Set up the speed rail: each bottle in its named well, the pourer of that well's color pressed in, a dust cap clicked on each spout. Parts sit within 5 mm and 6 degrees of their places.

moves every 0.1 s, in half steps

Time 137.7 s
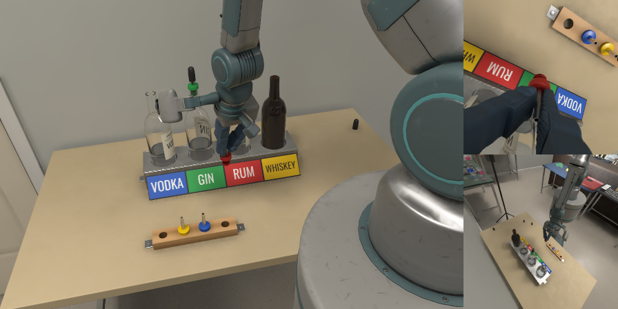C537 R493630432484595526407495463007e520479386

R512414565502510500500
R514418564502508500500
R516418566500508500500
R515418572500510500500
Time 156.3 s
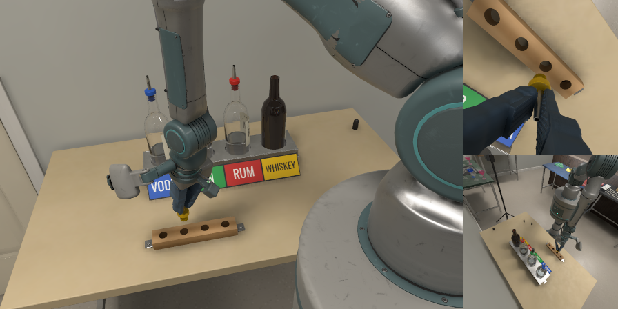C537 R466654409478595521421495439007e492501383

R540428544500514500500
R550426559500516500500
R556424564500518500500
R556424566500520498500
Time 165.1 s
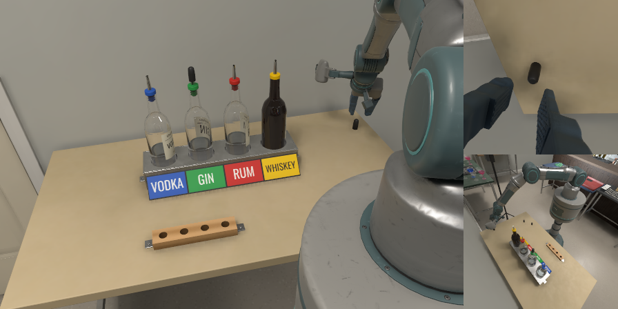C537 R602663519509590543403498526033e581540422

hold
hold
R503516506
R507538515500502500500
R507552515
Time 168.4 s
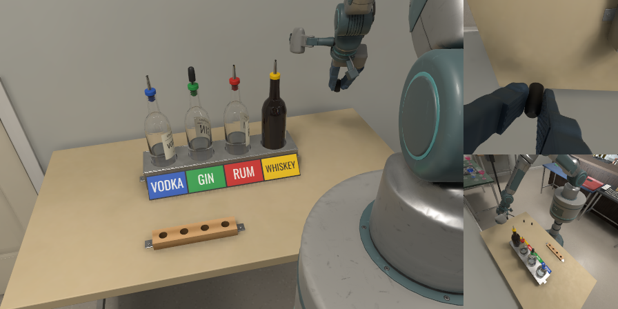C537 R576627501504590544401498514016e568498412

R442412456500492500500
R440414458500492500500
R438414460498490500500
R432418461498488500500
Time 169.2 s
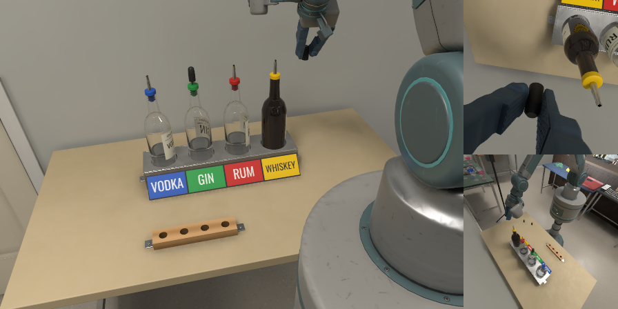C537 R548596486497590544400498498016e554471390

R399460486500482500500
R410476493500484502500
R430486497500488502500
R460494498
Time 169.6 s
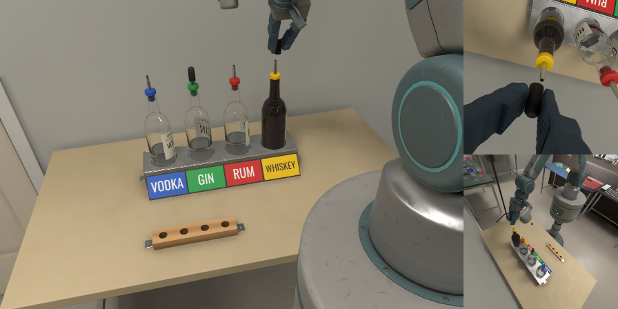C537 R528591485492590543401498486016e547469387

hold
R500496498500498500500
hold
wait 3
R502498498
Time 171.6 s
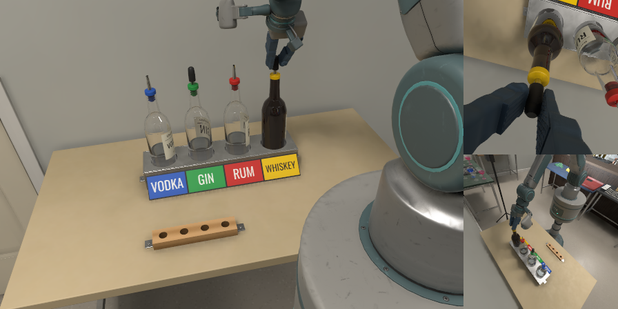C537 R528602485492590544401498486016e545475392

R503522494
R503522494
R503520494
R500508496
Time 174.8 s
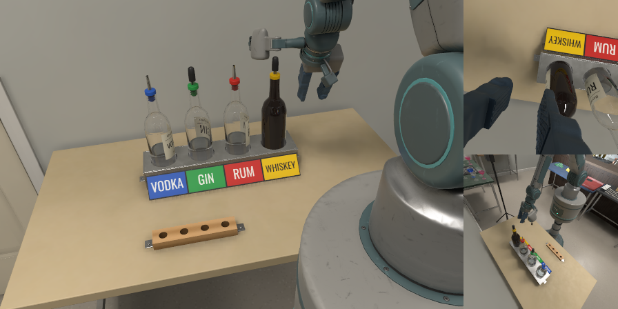C537 R548617461497592540400497498034e554473392

R579570456496516500500
R577570455496516500500
R575572455496518500500
R573572455496518500500
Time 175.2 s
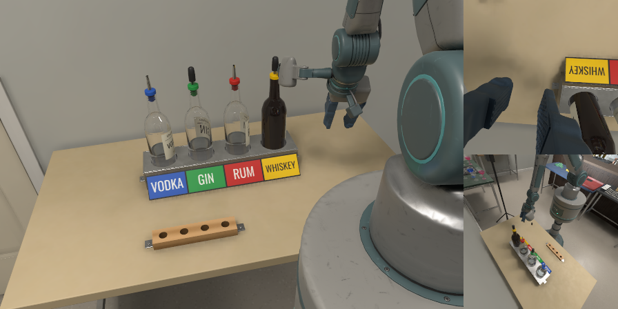C537 R563631453500593537400497509034e562482400

R573572455494518499500
R573570455494520499500
R573570455496520500500
R571572455496520500500
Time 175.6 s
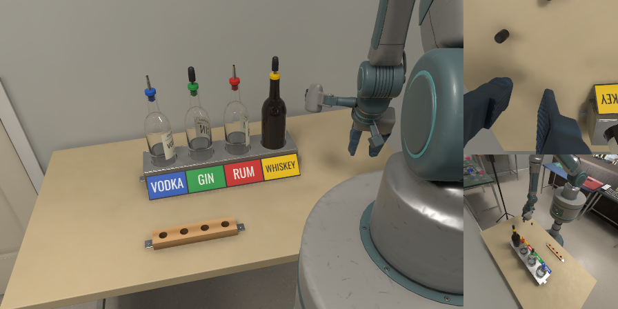C537 R581649442505594533403497525034e574494408

R569570457496520500500
R558558462496516500500
R545542470498512500500
R524520484
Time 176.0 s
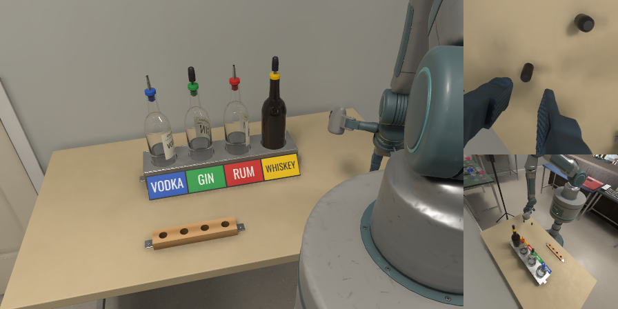C537 R593662435508595530407497536034e586506412

hold
R496498498
hold
R500502500500502500500
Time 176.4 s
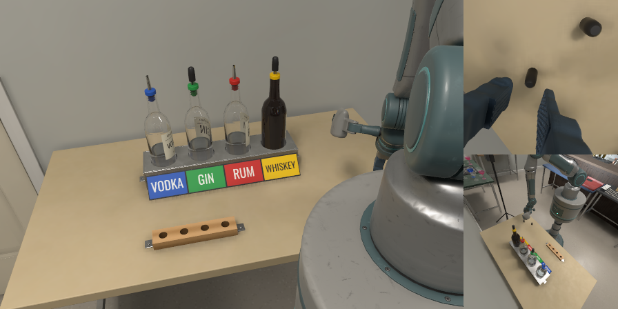C537 R594663434509595530407497537034e587507412

R507518507
R511538511500502498500
R509550511500502498500
R503550506500502500500
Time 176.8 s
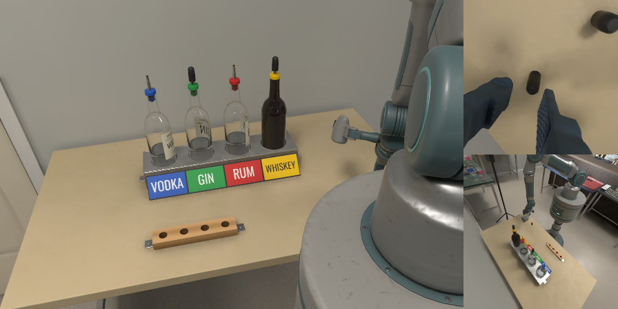C537 R596671436510595529408498538034e588514415

R502542500
R500530498500500500491
R502514496
R502502496
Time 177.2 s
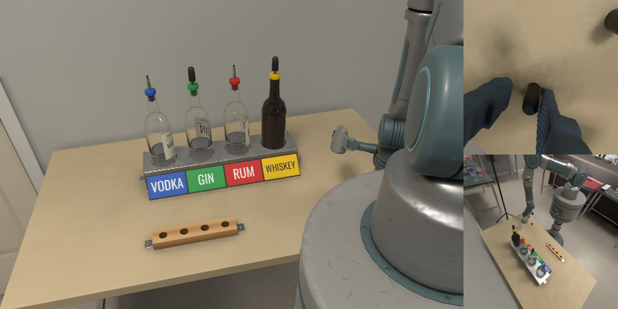C537 R597678437510595529408498539034e590521417

R502498496
R500498496500500500487
hold
hold
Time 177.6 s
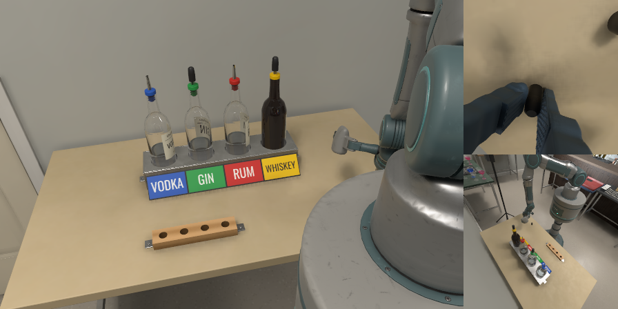C537 R597678436510595529408498539017e590521416

hold
R498498498500500500494
hold
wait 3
R498496500
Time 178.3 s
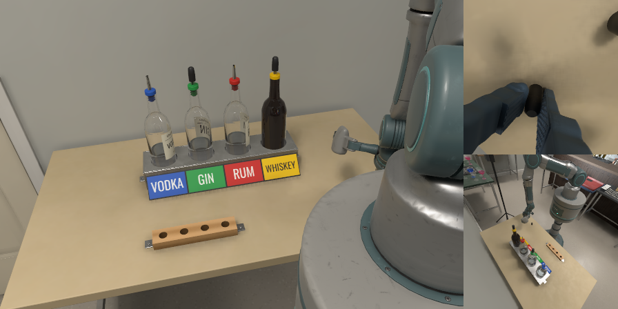C537 R597678436510595529408498539016e590522416

R496496500
hold
R498498498
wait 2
R498484498
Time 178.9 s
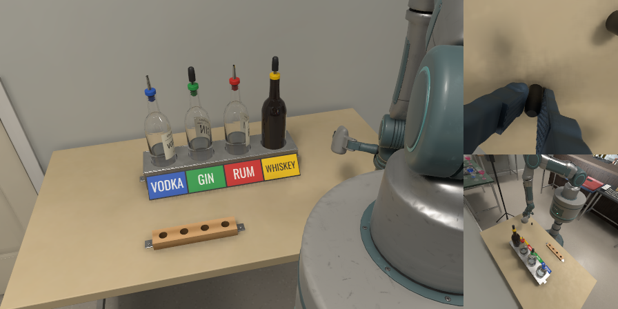C537 R597678436509595529408497539016e590521416

R496464498
R483444504500496500500
R462432514500490500500
R441426524500486498500
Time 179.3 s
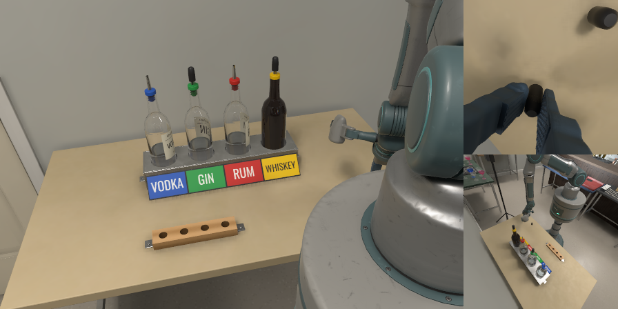C537 R593668438509595529407497535016e586511414

R431422527500484500500
R429420529500482500500
R429418529500480500500
R427418529500482502500
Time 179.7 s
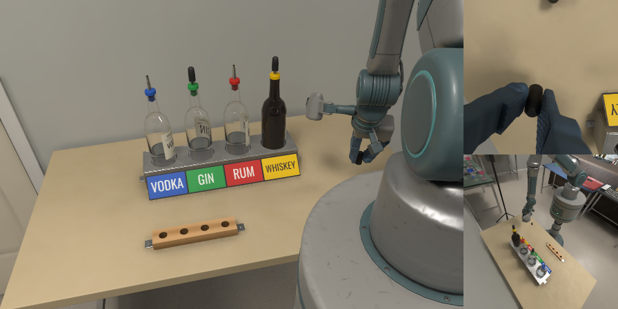C537 R578651444506595530403499523016e572496410

R427418531500482502500
R429420531500482500500
R429420531502484500500
R427420531502484502500
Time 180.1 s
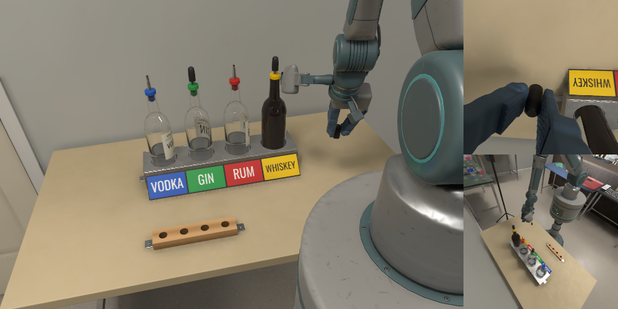C537 R565636451502595531401498512016e561482401

R427418529500484502500
R427418529500484500500
R425420531500484500500
R423422530500486500500
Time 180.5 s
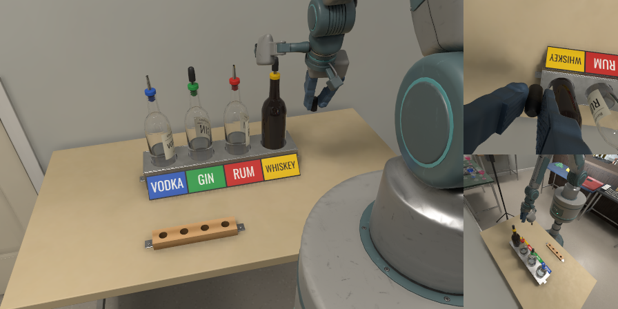C537 R548617458498595531400498499016e553473391

R420426532500486500500
R418430532500484500500
R416434534500484502500
R414440536500486502500
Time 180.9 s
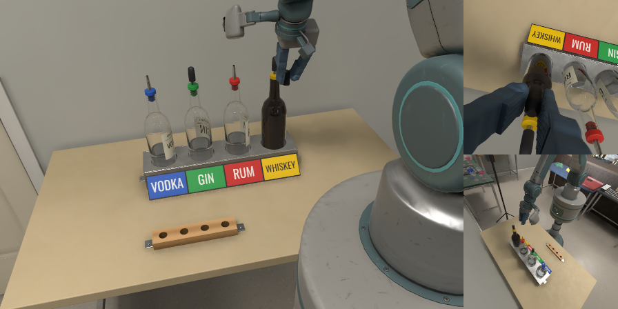C537 R533604465495595530401498489016e546468385

R412446537500486502500
R408456539502484502500
R404466541502484502500
R412476537500486500500
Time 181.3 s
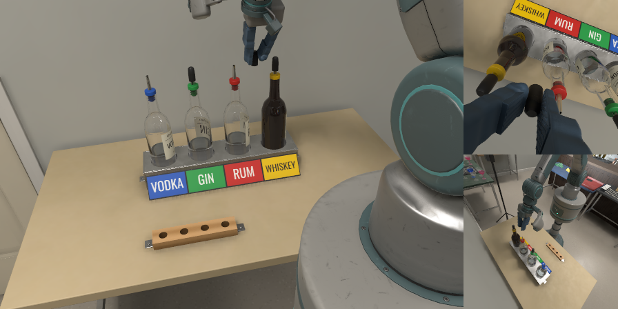C537 R510593475491595529403498477016e539470386

R427484531500490500500
R454492520502494502500
R483496506502496502500
hold
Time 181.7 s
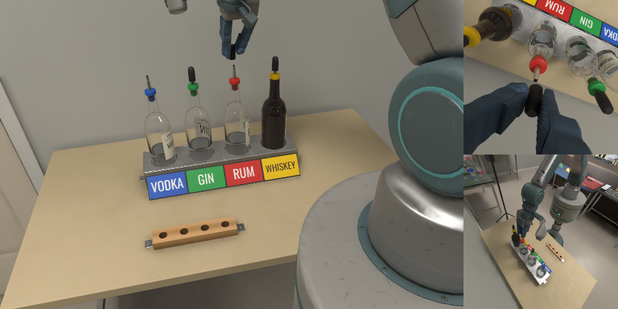C537 R499591480490595529404498472016e534474388

hold
hold
R500498498
R500500498
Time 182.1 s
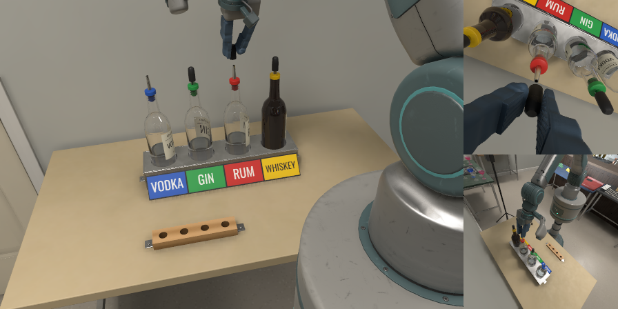C537 R500591480489595529404498471016e534474388

R502512498
R504524498500502500500
R502528498
R502524498
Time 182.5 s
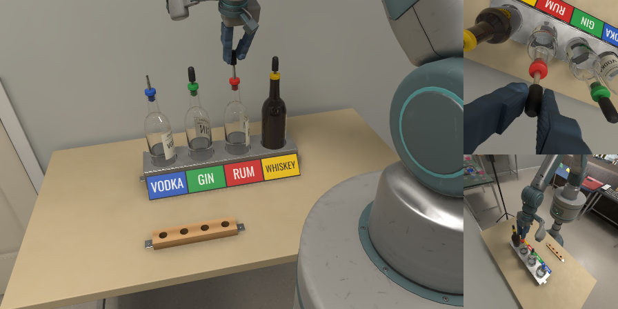C537 R500596480489595529404498472016e533476390

R502524498
R502526498
R502526498
R502524496
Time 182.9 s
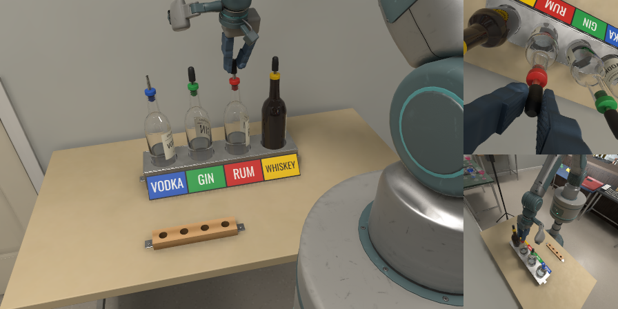C537 R500602480489595529404498472016e532479392

R502522496
R501524494
R500524496
R500522496
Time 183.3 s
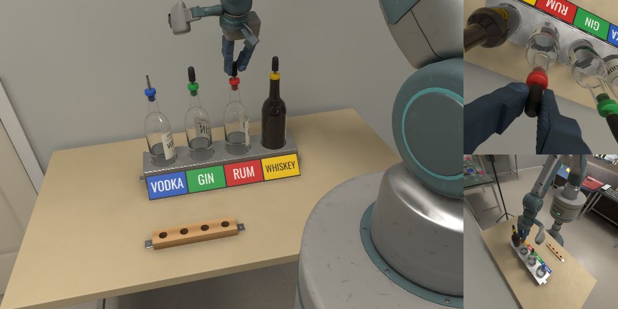C537 R500603480490595530404498472016e532479393

R500508496
R500496498
R500494498
hold
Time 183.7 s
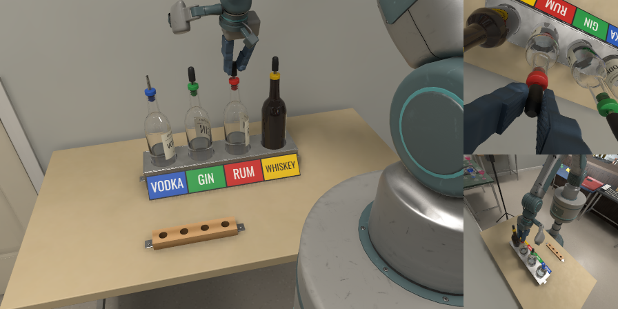C537 R500603480490595529404498472016e532479393

hold
hold
hold
R502494498500500500510
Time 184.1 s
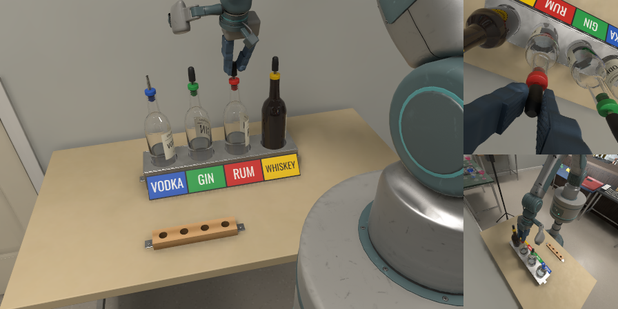C537 R500603480489595529404498472016e532479393

R502494498500500500508
hold
hold
R502496498500500500508
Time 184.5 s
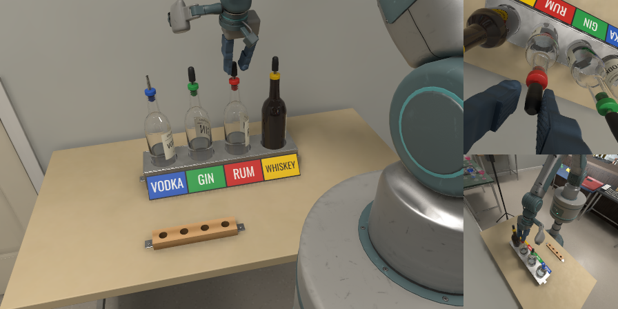C537 R500602480490595529404498472024e532479393

R498494496
R499490490
R507482469
R520478444
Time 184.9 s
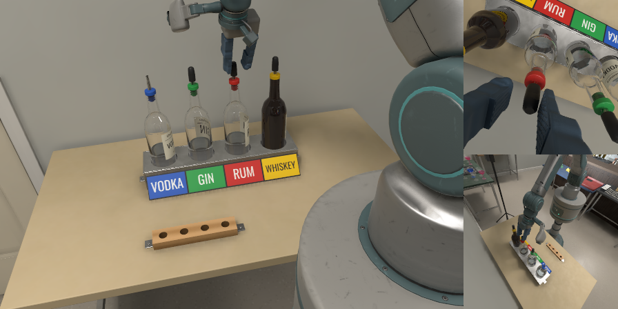C537 R500601477490595529404498472034e533477390

R538492425
R554514421500504500500
R567542432498508500500
R572560445498510500500
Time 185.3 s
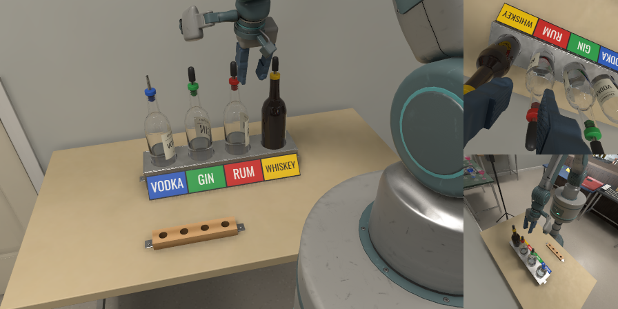C537 R510603462490595530403498475034e537470384

R571566449498510500500
R572564447498512500500
R572564447498512500500
R572564447498512500500
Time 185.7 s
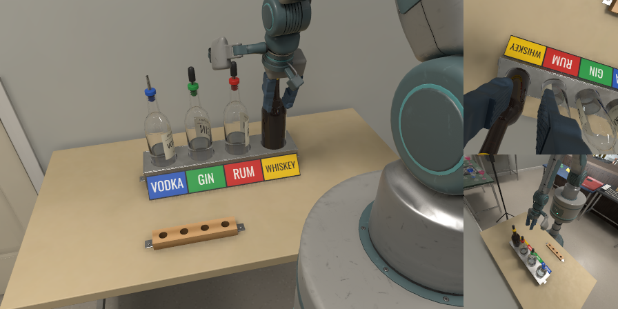C537 R525618451492595529402497483034e541472389

R571564449498514500500
R573564449498514500500
R575564449500514498500
R575564449500516498500
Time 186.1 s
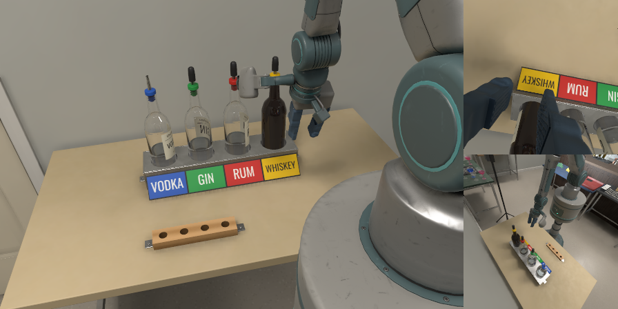C537 R540632440495596529400497493034e547479397

R573564449498518500500
R571564449498518500500
R572564447500518498500
R572564447500520498500
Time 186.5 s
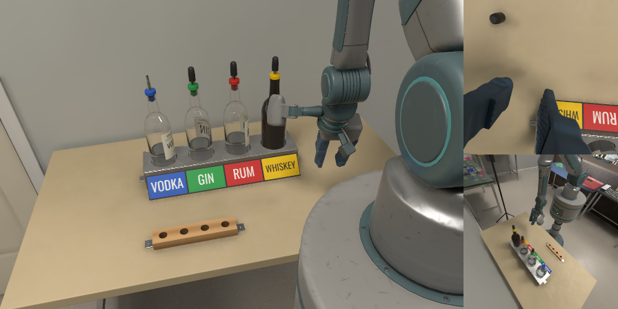C537 R556647430499596529400497506034e556490407

R572562447498520500500
R567560450498520500500
R556552457500518498500
R544540466500514498500
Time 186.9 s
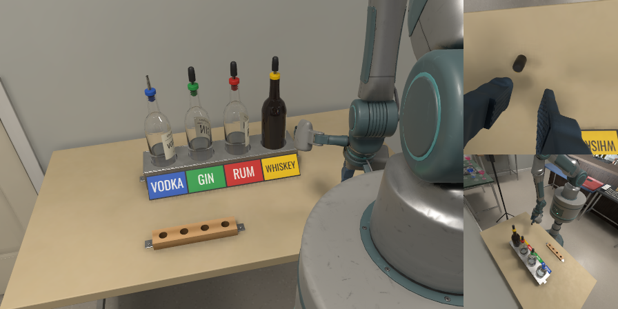C537 R570660420503596528402497520034e569504414

R522520480
hold
R498496498500502498500
hold
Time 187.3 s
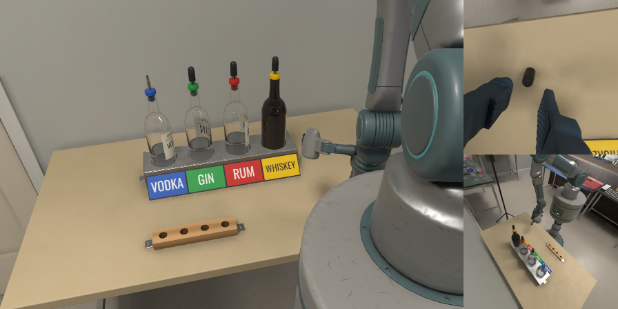C537 R573663417504596527403497523034e572508416

R500498498500500500500
hold
hold
R506518505500502500500
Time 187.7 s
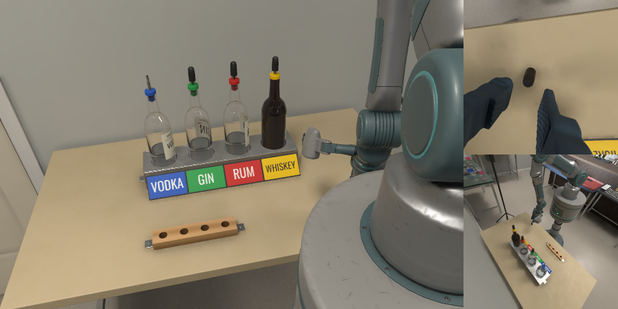C537 R573663417504596527403497524034e572508416

R513538511500504500500
R513550509500504500500
R508552505
R502544500
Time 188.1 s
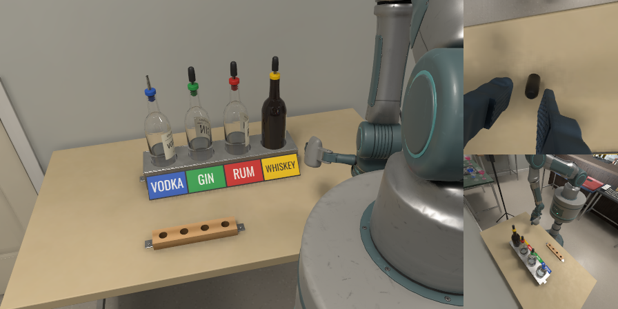C537 R576673419505596527403497526034e575518419

R500532498500500500491
R502516496
hold
R502498498
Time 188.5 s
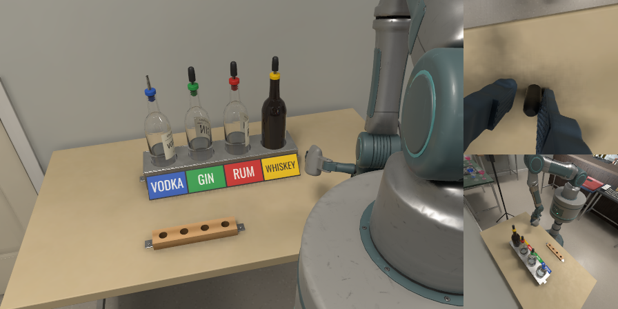C537 R576678419505596527403497526024e576523420

hold
R498498498500500498487
hold
hold
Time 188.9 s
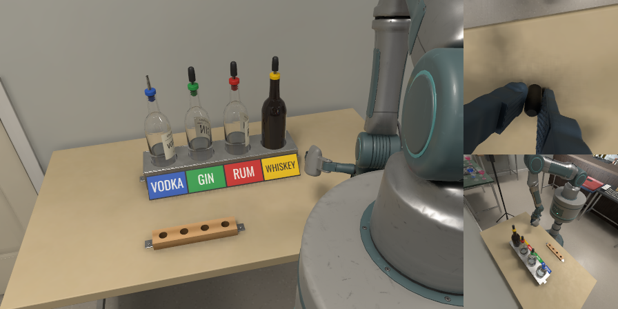C537 R576678419505596527403498526017e576523420

hold
R500498498500500500493
hold
hold
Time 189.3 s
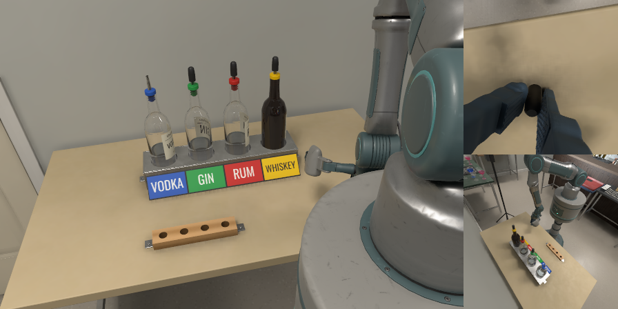C537 R577678419505596527403498526017e576523420

R498476500
R492454501500498500500
R467438509500492500500
R442434518500484500500
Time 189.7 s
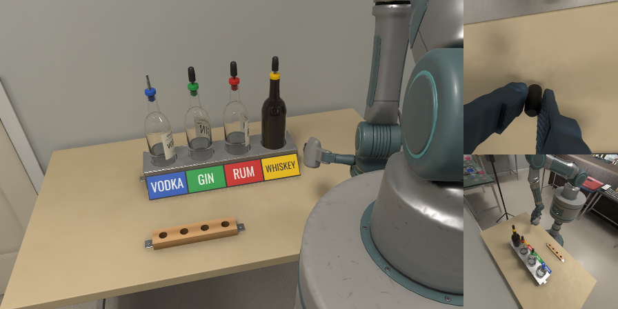C537 R574670420504596527403498524017e573515418

R423432527500478500500
R417430530500474502500
R415428530500474502500
R415428530500476500500
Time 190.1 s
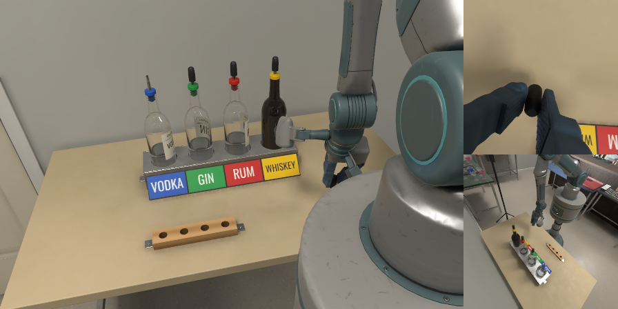C537 R557656427500596527400498506017e556498412

R415430530500478500500
R414430532500478502500
R414430532500480502500
R416428532500480502500
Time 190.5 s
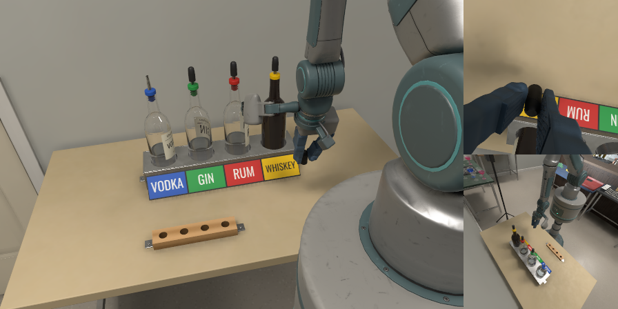C537 R538641434496596527400498490017e544485401

R415428530502480502500
R417430530502482500500
R415430530500484500500
R412430531500484502500
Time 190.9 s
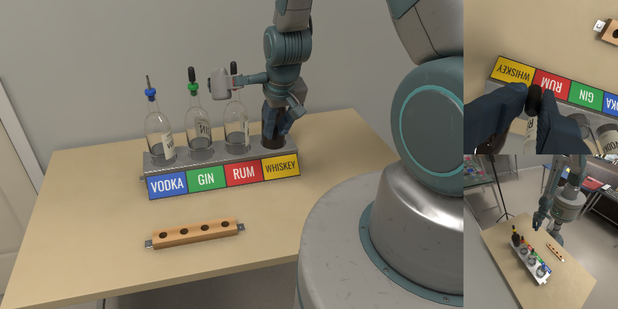C537 R523628440492596526402498478017e536475390

R412428531500484500500
R413428529500486500500
R413430529500486500500
R413434529500486502500
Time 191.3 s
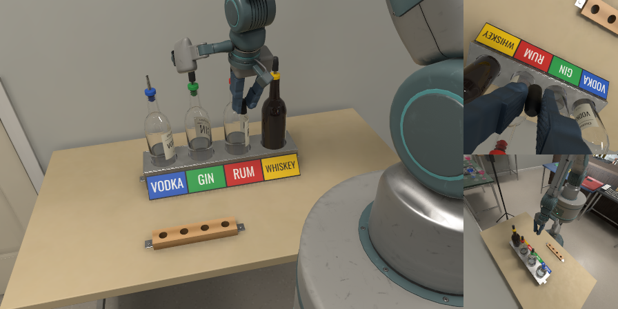C537 R502611448489596525406498466017e531470382

R410438533500486502500
R408442535500486502500
R406450535502488500500
R404456535502488500500
